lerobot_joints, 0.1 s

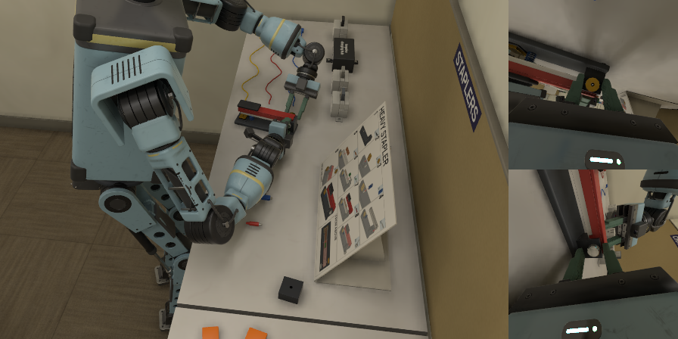R joints 31 25 -54 101 -138 15 -107, 440 31 47, 53 81 -26, 12 23 97, 34. L joints 80 23 -88 55 -56 80 82, 477 90 46, -46 -59 -66, 84 -54 -11, 34. Torso joints 484. Base. Camera 80 -1118 1087, 15 68 -72, 98 -22 0
{"right_j1.pos": 30.9, "right_j2.pos": 25.2, "right_j3.pos": -53.7, "right_j4.pos": 100.7, "right_j5.pos": -138.0, "right_j6.pos": 15.0, "right_j7.pos": -106.9, "right_grip.pos": 31, "left_j1.pos": 80.3, "left_j2.pos": 22.8, "left_j3.pos": -87.6, "left_j4.pos": 55.4, "left_j5.pos": -55.9, "left_j6.pos": 79.9, "left_j7.pos": 81.5, "left_grip.pos": 30, "t1.pos": 484.2, "forward.pos": 0.0, "left.pos": 0.0, "turn_left.pos": 0.0}

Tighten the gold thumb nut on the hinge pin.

{"right_j1.pos": 32.7, "right_j2.pos": 26.4, "right_j3.pos": -56.3, "right_j4.pos": 100.8, "right_j5.pos": -143.0, "right_j6.pos": 13.7, "right_j7.pos": -112.8, "right_grip.pos": 31, "left_j1.pos": 81.5, "left_j2.pos": 17.4, "left_j3.pos": -89.5, "left_j4.pos": 46.2, "left_j5.pos": -54.8, "left_j6.pos": 87.4, "left_j7.pos": 83.9, "left_grip.pos": 30, "t1.pos": 484.2, "forward.pos": -0.1, "left.pos": -0.1, "turn_left.pos": 0.0}
